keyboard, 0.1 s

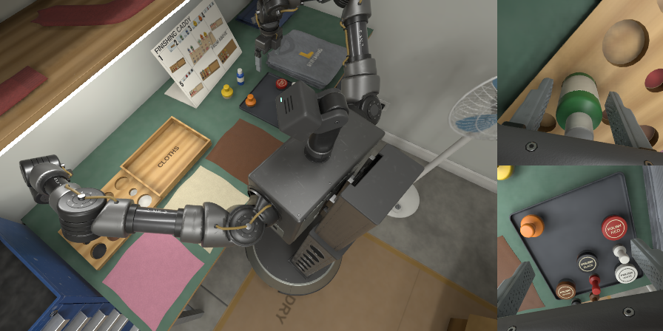R 50 761 872, 0 100 0, 65 0 76, 110. L -627 904 294, 0 100 0, 100 0 -10, 60. Base. Camera 958, -4 89 45, 100 4 0

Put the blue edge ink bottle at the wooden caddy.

L> d2 r9 w9 e1
